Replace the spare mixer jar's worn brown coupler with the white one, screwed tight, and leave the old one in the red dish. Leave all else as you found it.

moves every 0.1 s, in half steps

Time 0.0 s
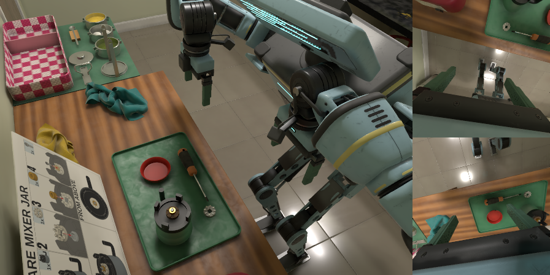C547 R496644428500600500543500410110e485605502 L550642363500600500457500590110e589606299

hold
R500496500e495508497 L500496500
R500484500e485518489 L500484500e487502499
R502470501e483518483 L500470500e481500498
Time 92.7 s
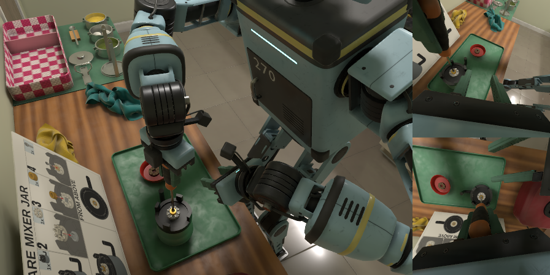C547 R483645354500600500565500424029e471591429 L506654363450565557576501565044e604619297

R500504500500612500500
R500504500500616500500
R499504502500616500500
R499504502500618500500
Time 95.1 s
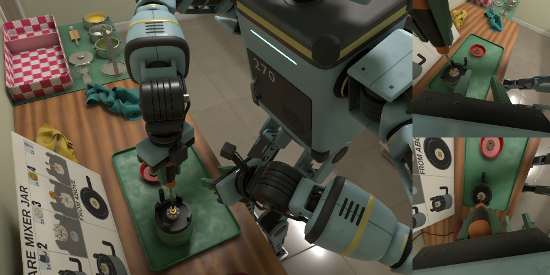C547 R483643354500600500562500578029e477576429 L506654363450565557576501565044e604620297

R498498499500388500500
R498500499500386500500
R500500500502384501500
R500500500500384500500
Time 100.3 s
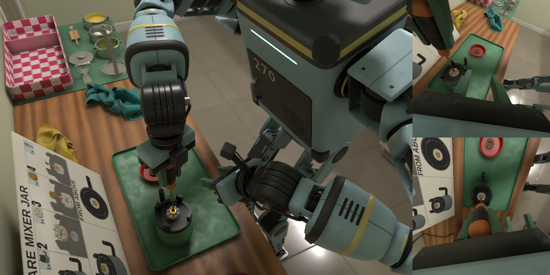C547 R483645354500600500572500569029e476578429 L506654363450565557576501565044e604620297

R498484499500456500500e502494501
R498490499500408500500
R498498499502388501500
R498502499502384501500
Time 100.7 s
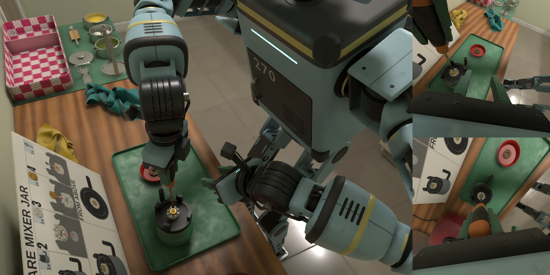C547 R483643354500600500524500597029e475579429 L506654363450565557576501565044e604619297

R501500498500386500500
R500500500500386500500
R500498500500384500500
R500500500500384500500
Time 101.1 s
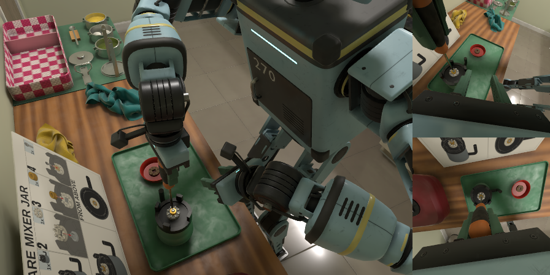C547 R483643353500600500441500581029e473583429 L506654363450565557576501565044e604619297

R501500498500384500500
R503500499500384500500
R502500501500384500500
R500500500500384500500
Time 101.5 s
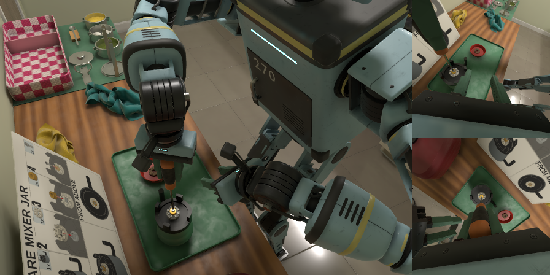C547 R483643353500600500400500506029e472586429 L506654363450565557576501565044e604619297

R500500500502384501500
R500500500502386501500
R502500501500384500500
R502500501500384500500
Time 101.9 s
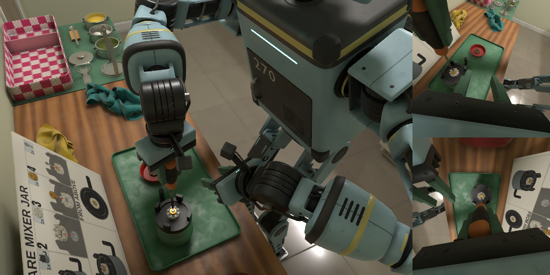C547 R483643353500600500432500427029e472589429 L506654363450565557576501565044e604619297

R502500501500384500500e498506499
R500500500500384500500
R499500502501384498500
R499500502503384499500
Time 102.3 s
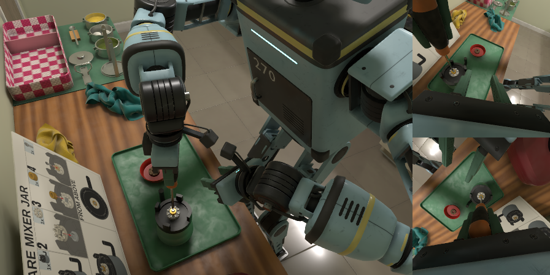C547 R483643354501600500513500401029e471590429 L506654363450565557576501565044e604619297

R500500500502384501500
R500500500500394500500
R502500501500434500500
R500500500500476500500
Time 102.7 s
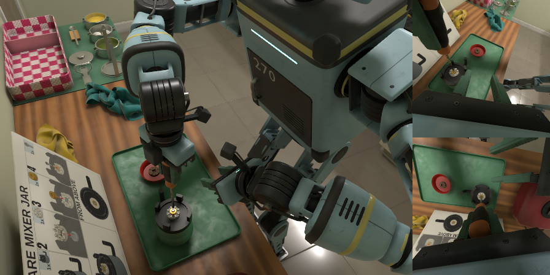C547 R483643354500600500575500434029e471592429 L506654363450565557576501565044e604619297

hold
hold
R500510500
R499520502499508502500
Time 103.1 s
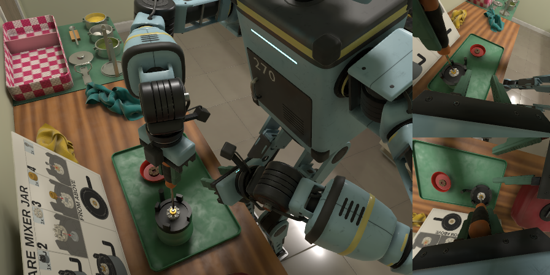C547 R483644354500600500576500435029e471592429 L506654363450565557576501565044e604619297

R499518502499548502500
R500508500498590499500e500492500
R500506500500610500500
R501508498500614500500
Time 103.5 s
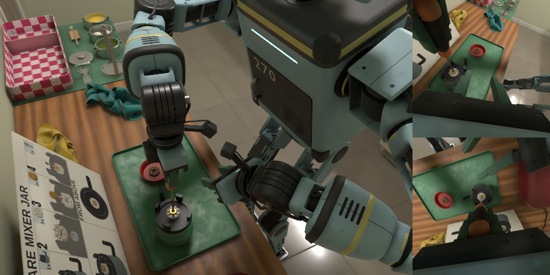C547 R483646354500600500530500405029e471591430 L506654363450565557576501565044e604619297

R500508500500614500500
R498508499500616500500
R497508501500616500500
R499510502500616500500
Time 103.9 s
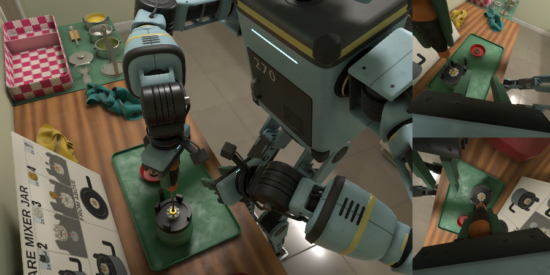C547 R483646354500600500447500415029e471590429 L506654363450565557576501565044e604619297

R499510502500616500500
R500510500500616500500
R500510500500616500500e504490497
R500512500500616500500e504484500
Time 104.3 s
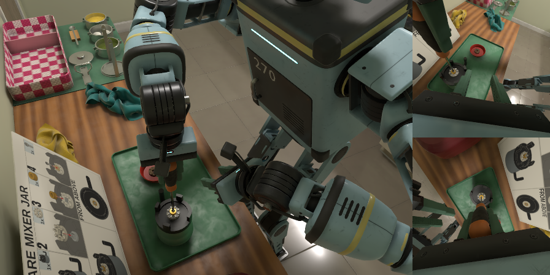C547 R483646354500600499401500486029e471588430 L506654363450565557576501565044e604619297

R500512500500616500500
R500512500500616500500
R498512499501616498500
R498514499501616498500
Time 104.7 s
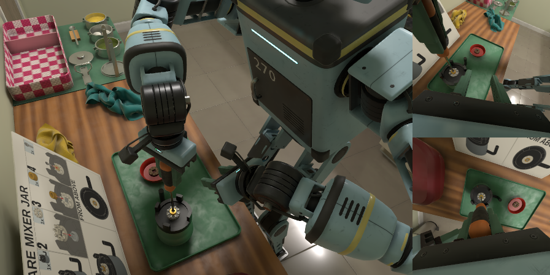C547 R483646354500600499425501567029e472585430 L506654363450565557576501565044e604619297

R500514500500616500500
R500514500500616500500
R500514500500616500500
R500516500501608498500
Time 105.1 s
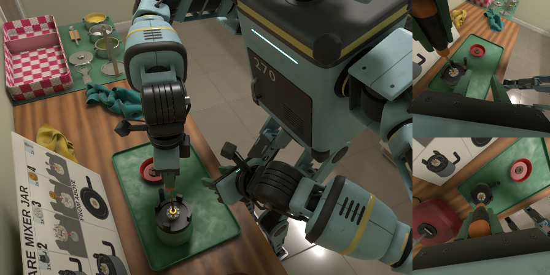C547 R483646354500600499492501600029e473582430 L507654363450565557576501565044e604619297

R500516500501568498500
R500516500500526500500
hold
R498516499501504498500
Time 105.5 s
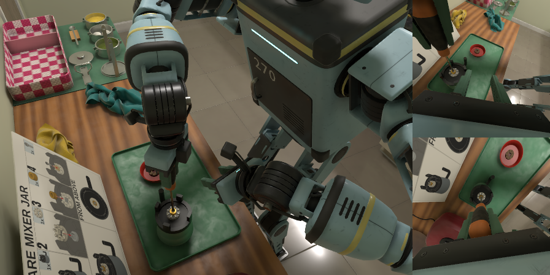C547 R483646354499600499531501595029e474581429 L507654363450565557576501565044e604619297

hold
R500516500
R500514500 L498500499502500501506
R500510500
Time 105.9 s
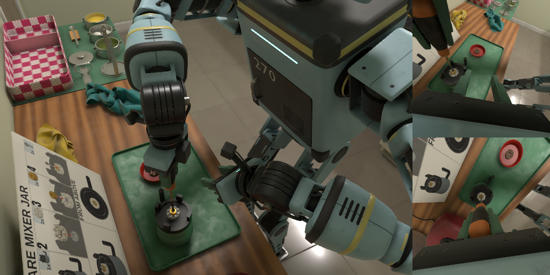C547 R483646354500600500532500595029e474581429 L506654363450564558576501565050e604619297

R500504500
R500488500
R499474502500500500500
R499464513494492499500
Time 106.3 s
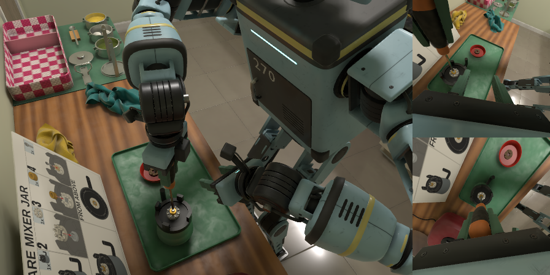C547 R483643354500600500532500595029e474580430 L506654363449564558576501565050e604620297

R496472527487482499500e468472549
R488490545478466496500e441482583
R484508563470454493500e423502607
R486518573465448490500 L491498509
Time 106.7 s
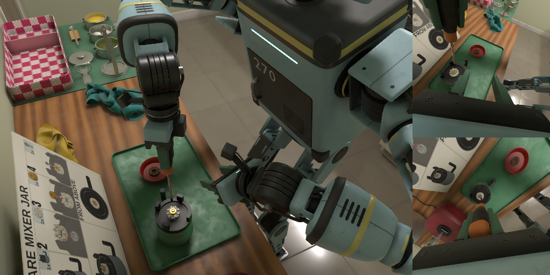C547 R481640361503599487514513598029e462577446 L506654363449564558576501565050e604619297

R488518576462444491500 L480492519
R488518578461444493500 L464486534500502500500
R488518576463444494500 L452482546
R488520576464446492500 L444478553e412506505
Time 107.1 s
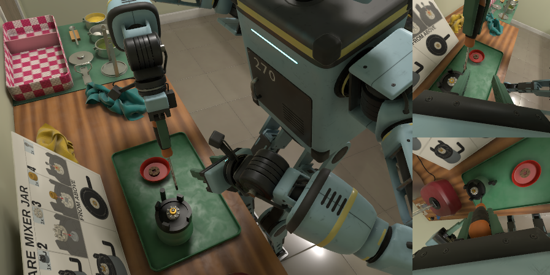C547 R478644380521590461471544585029e449588476 L499651370450564558576501565050e593622297

R490518573466450493500 L442476557501502498500e405500509
R493512557474462494500 L443474555
R496508536484474497500 L448478550
R499504515492486498500 L461484537
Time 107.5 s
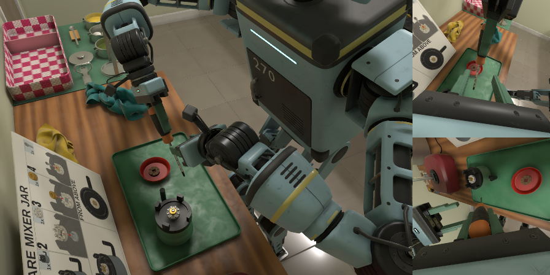C547 R477647393538580453451561563029e447600495 L487646382451564559577500564050e574622300

R500502504 L476490524
L489494510
hold
hold
